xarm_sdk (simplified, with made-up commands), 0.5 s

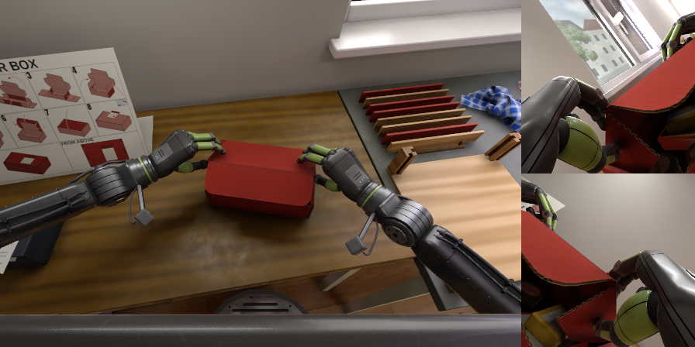R 414 -110 931, 58 49 -65, 50 42 76, 30, tips 13 24 124, 24 69 126, 6 67 125, -10 41 62, -21 39 56. L 444 107 936, 43 -64 -64, -36 53 -77, 22, tips 13 -27 124, 24 -66 125, 6 -61 125, -10 -41 61, -21 -40 55. Base. Head 0 57. Camera 90 0 1408, 54 0 -84, 0 -100 0
right.set_servo_cartesian([414.1, -109.7, 931.4, 130.8, 0.1, 130.5])
right.set_gripper_position(262)
right.move_thumb(13.3, 23.5, 124.2)
right.move_index(24.3, 68.9, 125.6)
right.move_middle(5.9, 67.2, 124.8)
right.move_ring(-9.8, 41.0, 61.8)
right.move_little(-21.4, 39.4, 56.1)
left.set_servo_cartesian([444.3, 106.9, 935.6, -129.9, -0.2, -145.9])
left.set_gripper_position(193)
left.move_thumb(13.2, -26.7, 123.7)
left.move_index(23.9, -65.9, 125.5)
left.move_middle(5.9, -61.3, 125.0)
left.move_ring(-9.6, -41.3, 61.2)
left.move_little(-21.5, -40.1, 55.4)
base.move(0.0, 0.0, 0.0)
head.move(-0.1, 57.2)

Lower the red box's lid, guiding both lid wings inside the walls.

right.set_servo_cartesian([415.2, -120.0, 933.1, 130.8, 0.0, 129.6])
right.set_gripper_position(253)
right.move_thumb(15.3, 24.5, 124.2)
right.move_index(24.2, 68.0, 125.5)
right.move_middle(5.9, 67.7, 124.7)
right.move_ring(-9.8, 40.5, 63.6)
right.move_little(-20.7, 39.8, 57.5)
left.set_servo_cartesian([448.1, 124.2, 978.5, -140.4, -0.2, -146.2])
left.set_gripper_position(497)
left.move_thumb(14.3, -10.4, 124.4)
left.move_index(23.8, -82.9, 125.8)
left.move_middle(5.9, -82.6, 125.1)
left.move_ring(-10.0, -41.2, 63.3)
left.move_little(-20.7, -38.5, 57.0)
base.move(0.0, 0.1, 0.0)
